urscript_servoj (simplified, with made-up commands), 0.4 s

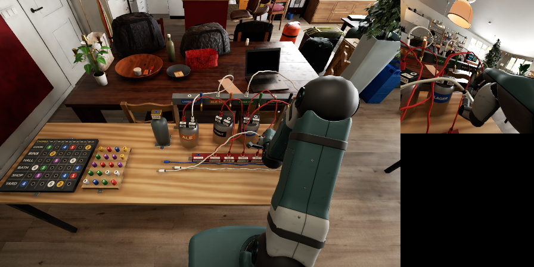R joints 18 38 132 -54 25, 576 -139 258, 53 10 -84, 71 -59 38, 3, tips 17 34 106, 18 59 108, 6 45 62. Torso joints 801. Base. Camera 18 172 949, 65 -1 -76, -1 -100 0
servoj([0.3150, 0.6652, 2.3081, -0.9429, 0.4372])
rq_move(248)
set_thumb([0.017, 0.034, 0.106])
set_index([0.018, 0.059, 0.108])
set_middle([0.006, 0.045, 0.062])
set_torso([0.801])
set_base([0.000, 0.000, 0.0000])

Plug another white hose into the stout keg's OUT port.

servoj([0.2301, 0.7125, 2.2051, -0.9639, 0.7636])
rq_move(255)
set_thumb([0.020, 0.045, 0.100])
set_index([0.020, 0.047, 0.101])
